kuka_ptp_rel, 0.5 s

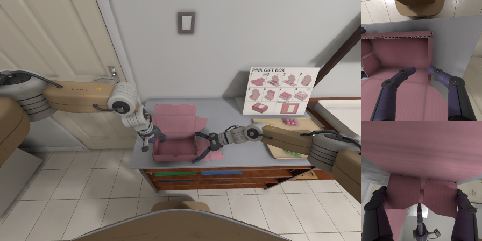R joints 57 32 -90 73 -28 24 -57, 413 -66 30, 4 84 -55, -100 -1 -9, 126, tips 0 -79 143, 0 78 145. L joints 90 18 -104 100 -66 -14 81, 410 115 94, 20 -14 -97, 0 99 -14, 25, tips 0 22 146, 0 -20 147. Torso joints 560. Base. Head 0 49. Camera 97 -1 606, 66 0 -75, 0 -100 0

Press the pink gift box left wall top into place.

R: PTP_REL {A1 0.07, A2 -0.14, A3 -0.02, A4 -0.23, A5 -0.04, A6 0.11, A7 0.03}
L: PTP_REL {A1 -1.67, A2 -0.52, A3 -0.82, A4 -1.67, A5 1.09, A6 -1.15, A7 -1.06}
L: GRIP(18.9)
L: SET_thumb({thumb_x 0.0, thumb_y -1.0, thumb_z -0.4})
